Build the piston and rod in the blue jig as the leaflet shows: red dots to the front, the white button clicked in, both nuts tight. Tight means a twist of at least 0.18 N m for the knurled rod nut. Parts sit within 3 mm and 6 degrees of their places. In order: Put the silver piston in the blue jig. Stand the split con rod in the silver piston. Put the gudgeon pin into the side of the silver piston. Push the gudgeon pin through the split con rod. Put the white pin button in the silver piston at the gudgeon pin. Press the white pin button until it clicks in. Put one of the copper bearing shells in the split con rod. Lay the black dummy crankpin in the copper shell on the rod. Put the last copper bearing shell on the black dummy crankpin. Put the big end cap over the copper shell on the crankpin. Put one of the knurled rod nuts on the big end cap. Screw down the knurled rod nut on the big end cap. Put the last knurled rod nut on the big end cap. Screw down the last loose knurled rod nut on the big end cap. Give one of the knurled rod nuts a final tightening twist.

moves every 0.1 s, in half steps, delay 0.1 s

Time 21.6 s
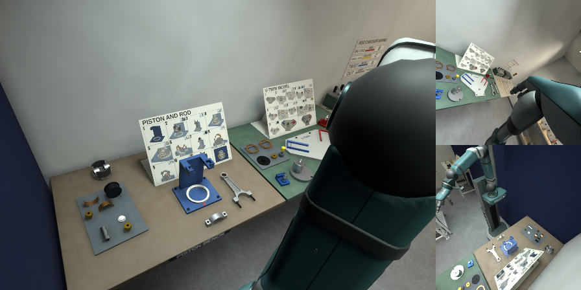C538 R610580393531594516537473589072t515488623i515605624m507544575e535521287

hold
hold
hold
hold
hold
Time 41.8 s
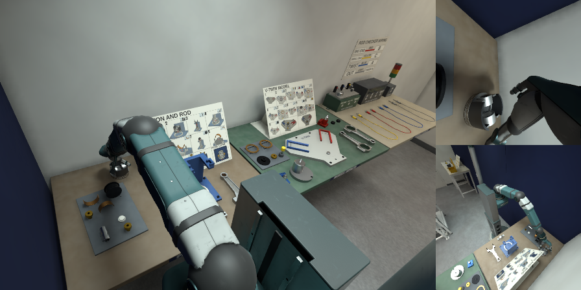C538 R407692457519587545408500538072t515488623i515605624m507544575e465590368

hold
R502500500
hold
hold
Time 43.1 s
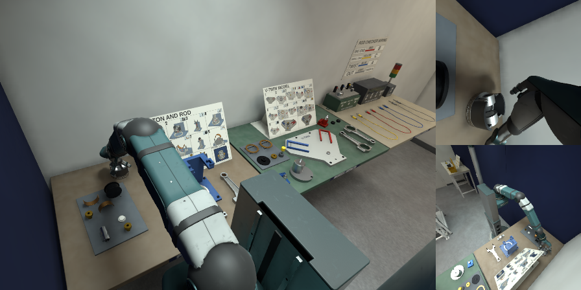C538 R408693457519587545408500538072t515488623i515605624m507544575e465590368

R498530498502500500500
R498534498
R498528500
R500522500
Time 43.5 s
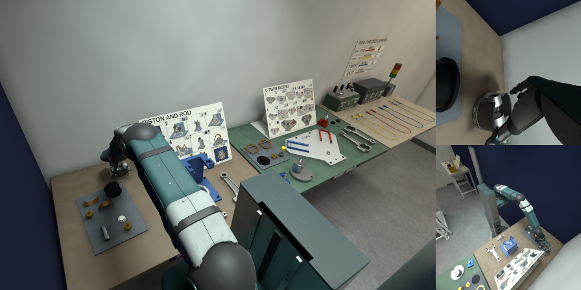C538 R407699457519587546407500538072t515488623i515605624m507544575e464595369

R500518500
R500510500
hold
R500500500500500500500
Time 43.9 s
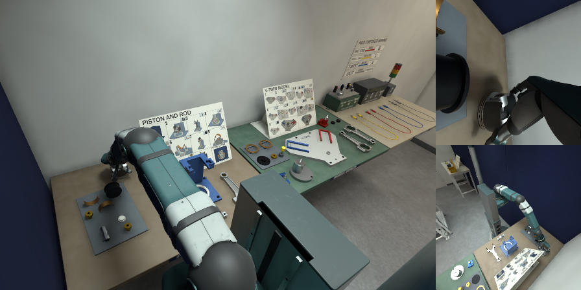C538 R407701457519587546407500538072t515488623i515605624m507544575e464597369

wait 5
Rt500505502i500490502
hold
Rt500505501i500492501
Rt500505500i500495500
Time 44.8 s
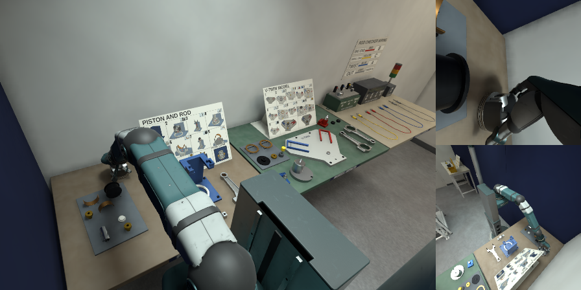C538 R407701457519587546407500538063t515492624i515596626m507544575e464598369

Rt500504500i500496500
Rt500504500i500496500
Rt500505500i500496500
Ri500501500
Rt499500500i500499500
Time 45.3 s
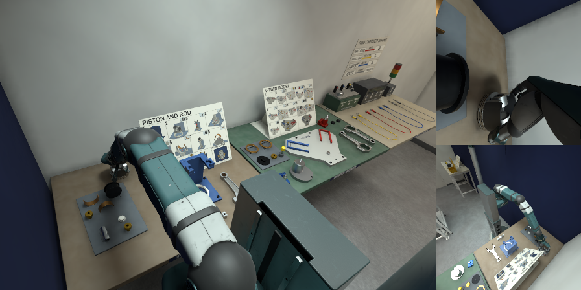C538 R407702457519587546407500538054t515499624i515592625m507544575e464598369

Rt500509501i500489500m500500498
Rt501520501i501478500m500500497
Rt502528500i502472498m500500497
Rm500500497
Rt501528499i502473498m500500497
R500500498m500500497
Rm500500497
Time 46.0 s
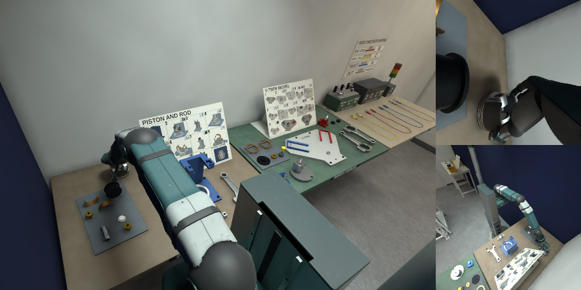C538 R407701457519587546407500538051t515501625i515589626m507544569e464598369

hold
Rt502527499m500500497
hold
R500498500496504502500m500500497
R500498502487514507500
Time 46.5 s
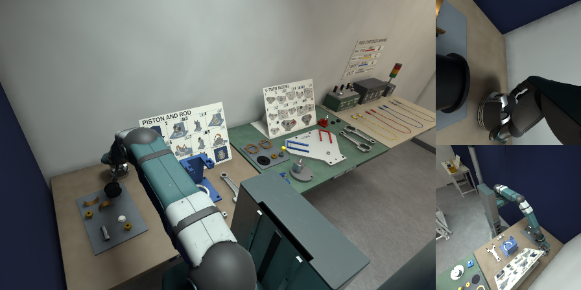C538 R407701457519587546408500538051t515501625i515589626m507544565e464598369

R500496504479522510500
R502496506477526512500m500501499
R502498506479528512500
R502498506479528514500
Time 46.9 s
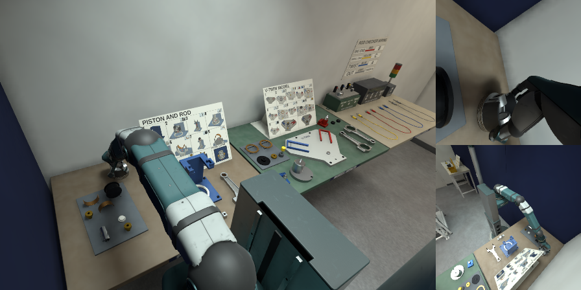C538 R407701457518594530415500552051t515501625i515589626m507545563e465600370

R502498504481528515500
R502498504483530515500
R502498504483530517500
R502498504485530517500
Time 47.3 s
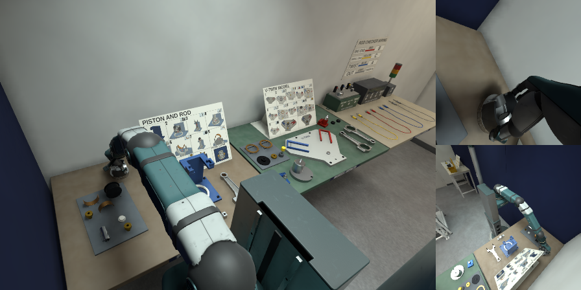C538 R408701457512598513428500569051t515501625i515589626m507545563e466603370

R502498502487530517500
R504498502487530517500
R504498502487530517500
R504498502488530519500
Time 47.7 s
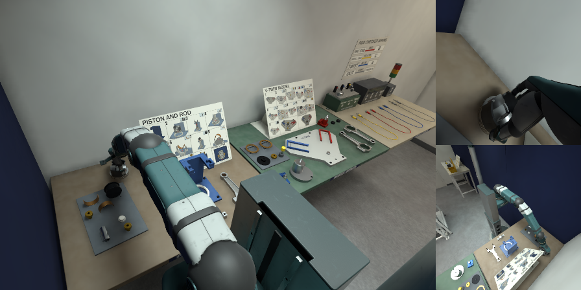C538 R408701458501600501445500584051t515501625i515589626m507545563e467603371

R504500502490530519500
R504498502490530521500
R504498500492530521500
R504500498492530521500
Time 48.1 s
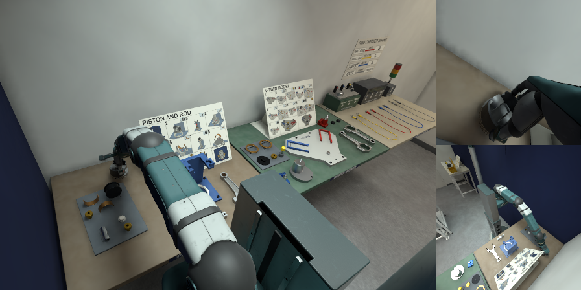C538 R408701458486599495465500594051t515501625i515589626m507545563e468601371

R506500498494530522500
R506500498494528524500
R504500498496528524500
R504500498498528526500
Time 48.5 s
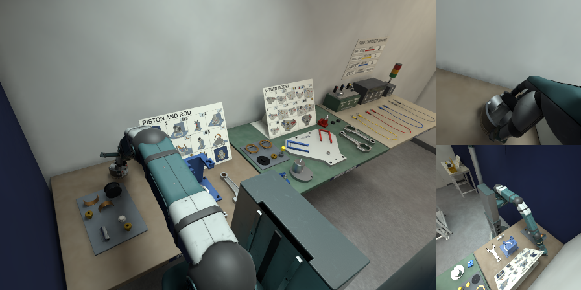C538 R408701458469595496486500599051t515501625i515589626m507545563e468599372

R506500498498526526500
R506500496500526528500t503527499i502473497
R504502496502524528500
R504502496502522530500
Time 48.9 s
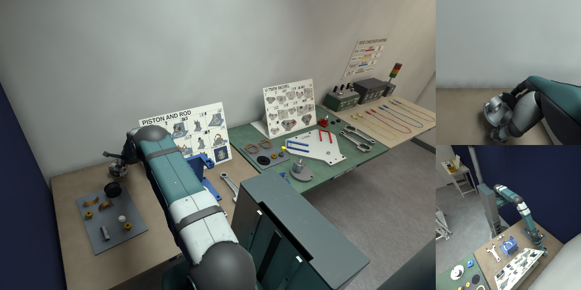C538 R409701458450587503506500600050t515501625i515588626m507545563e469597372

R504502496504520530500
R504504496504518528500
R502506496502514522500
R498506496
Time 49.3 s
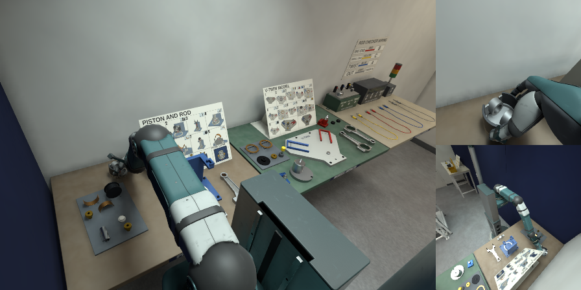C538 R410701458435575513520500598050t515501625i514588625m506545563e469597372

hold
hold
hold
Rt501514501i501487500
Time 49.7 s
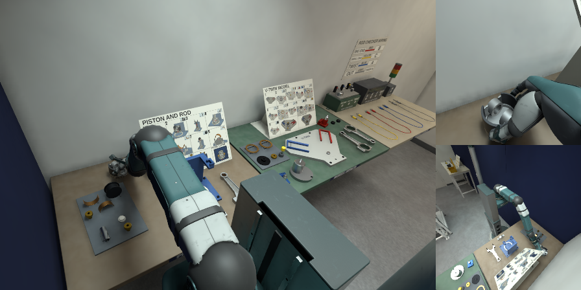C538 R409701458433573515521500598050t515501625i515588626m507545563e469598372

Rt499500500i499500500
Rt500498500i500502500
Rt500496500i500504500
Rt501491499i501512500m500500502
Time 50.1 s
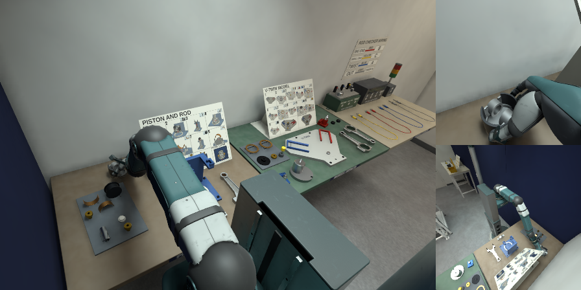C538 R409701457433573514521500598054t515499625i515590625m507545563e469598372

Rt500490499i500514499m500501505
Ri500511498m500499507
Rt500497499m499498511
hold
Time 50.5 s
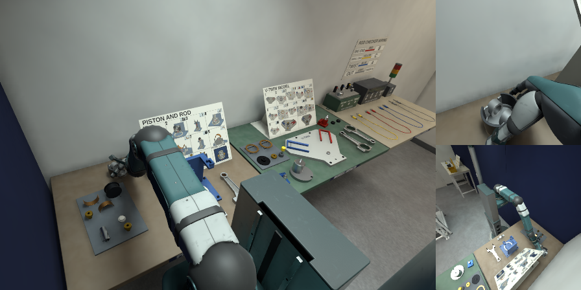C538 R409701457433573514521500598071t515489623i515605624m507544568e469598372

Rm499500509
Rt500499500m500501508
Rm500502506
Rm500502505
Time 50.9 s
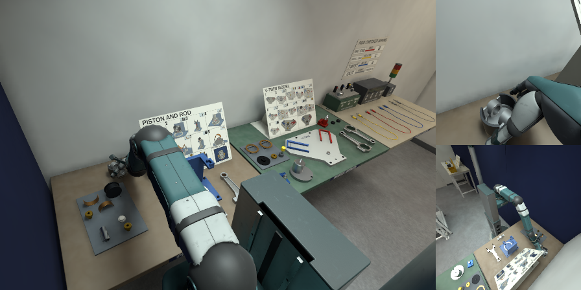C538 R410700457433573515521500598071t515488623i515604624m506542576e469597372

hold
hold
hold
hold
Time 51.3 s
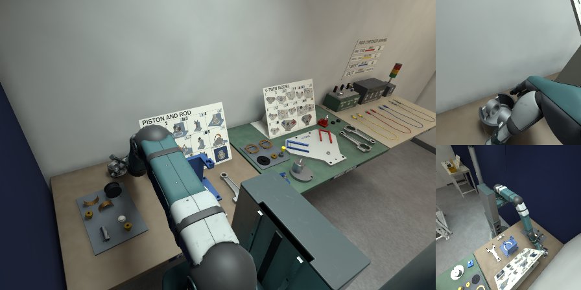C538 R410701458433573514521500598072t515488623i515604624m506544580e469598372

Rm501499500
Rm501499499
Rm500500496
Rm500500495
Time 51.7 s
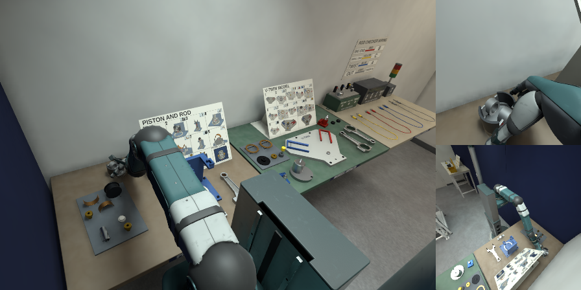C538 R409701457433573514521500598071t515488623i515604624m507543579e469598372

R500486500m500500496
R500464500
R502446502500498494500
R504440504499492486500
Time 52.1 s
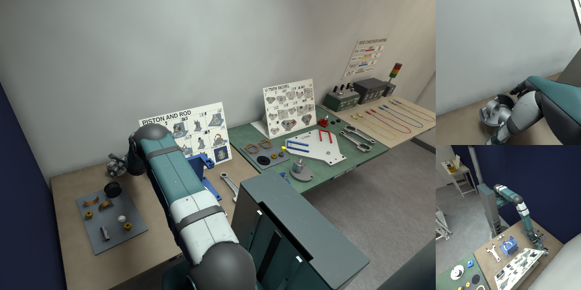C538 R409697457433573514521500598071t515488623i515604624m506544575e470592372

R504450504498488480500
R504470504498486478500
R504500502497490484500
R502524502
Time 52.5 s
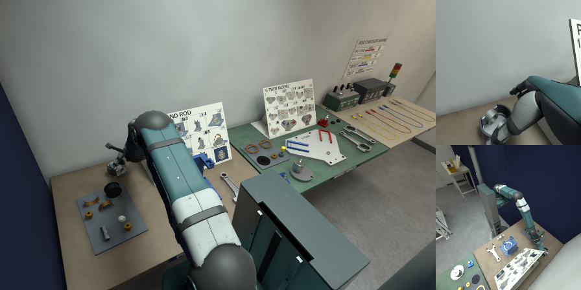C538 R410688458443582508513499599071t515488623i515604624m506544575e471586371

R500530500500498498500
R500516500
R500504500
hold
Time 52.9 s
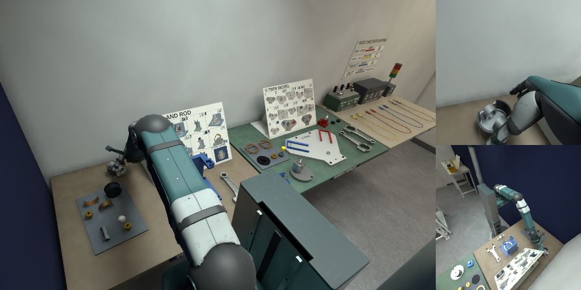C538 R411693458444583507511499599071t515488623i515604624m506544575e470589371

hold
R490514499
R482528499498500502500
R478532500
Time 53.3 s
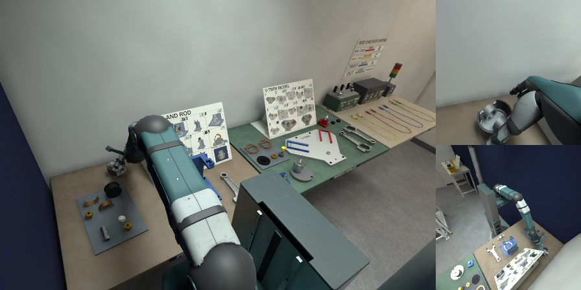C538 R409695458444583507511499599071t515488623i515604624m506544575e469593371

R482528503500500502500
R486522501
R490516499
R494508500
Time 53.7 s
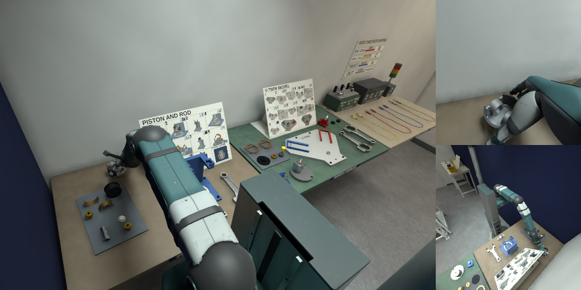C538 R406700459443582506511500599071t515488623i515604624m506544575e468599372

R498504500500500500500
hold
hold
Rt500505501i500494501
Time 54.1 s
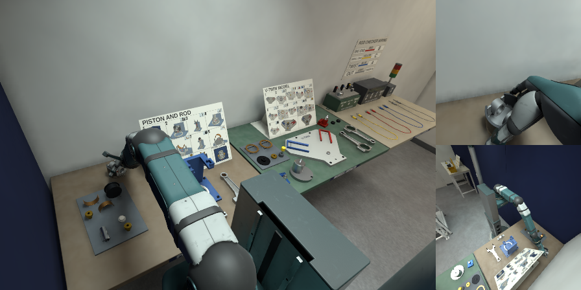C538 R405701459443582506511500599071t515488623i515604624m506543574e468599372

hold
Rt500507501i500495500
Rt500507501i500505499
Rt500506500
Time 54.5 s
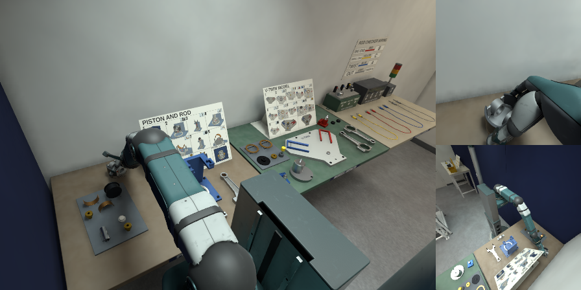C538 R405701459443582506511500599059t515496624i515596626m506543574e468599372

Rt500505500
Rt500504500
Ri500499500
Rt500511501i500490502m500500498
Rt501521501i501481503m500500497
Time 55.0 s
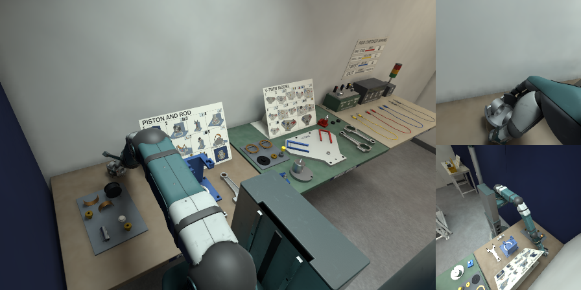C538 R405701459443582506511500599056t515500624i515597626m506544574e468599372

Rt501528499i501477502m500500497
Rt501529499m500500497
Ri501481501m500500497
Rt500529499m500500497
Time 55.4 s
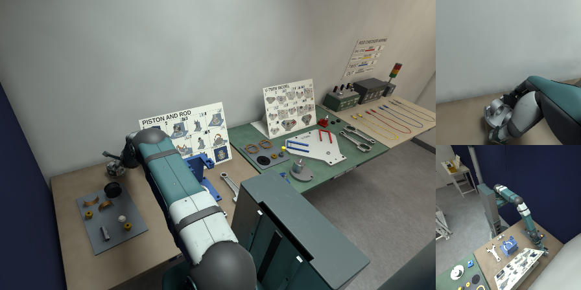C538 R405701459443582506511500599054t516499625i515592628m506544570e468599372

Rm500500497
hold
Ri500483501m500500497
hold
Rm500500497
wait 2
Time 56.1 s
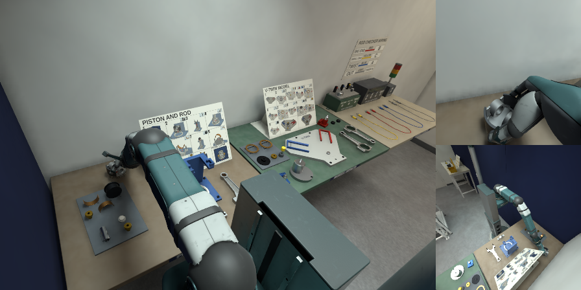C538 R405701459443582506511500599054t515499624i515591628m506544564e468599372

Rm500501498
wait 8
R498500500501492490500
R496500500500484480500
R496500502500480476500
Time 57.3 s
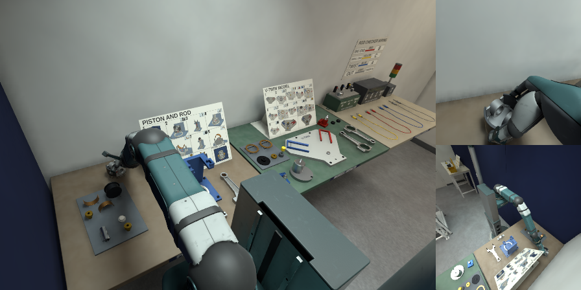C538 R405701459447584504507500600055t516499624i515591628m506545562e468600371

R496500502500478474500
R498498502502476474500
R498500502502476476500
R498500502504474476500
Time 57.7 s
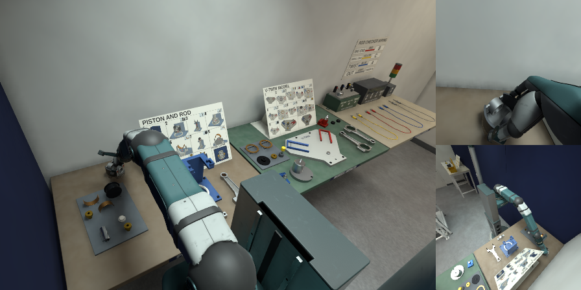C538 R404701458463593497491500600055t517499624i515591628m506545562e467602371

R498500502506474476500
R498500502506474478500
R496500500506474480500t498531499i501484501
R498500500508474481500
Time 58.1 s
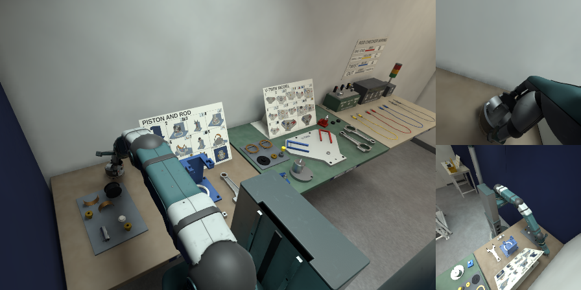C538 R404701458479598494472500596054t517499624i515591628m506545562e466605371

R498502502507476485500
R500502502505486490500
hold
hold
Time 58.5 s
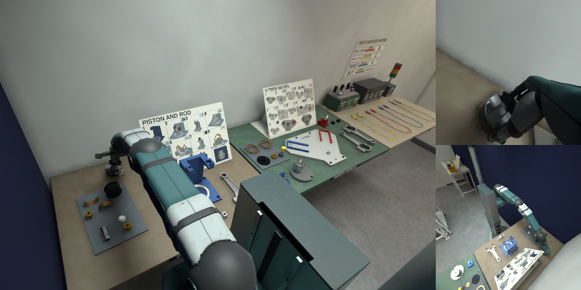C538 R404701458490599495460501592054t517499625i515590628m506545562e466607371

Rt498524500i500489501
Rt499508501i500496501
Rt500499500i500501500
Rt500497500i500503499
Rt501496500i500504499
R500500500t500490498i500509498m500499505
